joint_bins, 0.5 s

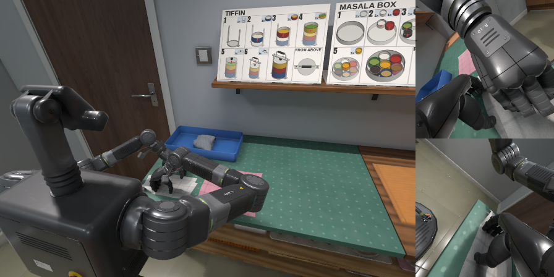R joints 70 31 -77 111 78 -60 -16, 382 19 795, 1 1 -100, -1 100 1, 55, tips 14 11 124, 21 82 126, 4 81 125, -12 80 122, -27 82 109. L joints 59 22 -53 89 77 -77 -39, 486 9 795, 0 -1 -100, -1 100 -1, 62, tips 14 -7 124, 21 -83 125, 4 -85 125, -13 -84 122, -27 -84 109. Torso joints 216. Base. Camera -195 -424 1509, 78 29 -55, 30 -95 -7

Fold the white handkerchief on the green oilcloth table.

128 128 128 128 128 128 128 88 128 129 128 128 122 128 128 122 128 128 121 128 128 122 128 128 128 128 128 128 128 128 109 128 127 128 128 132 128 128 131 128 128 136 128 128 135 128 128 128 128 128
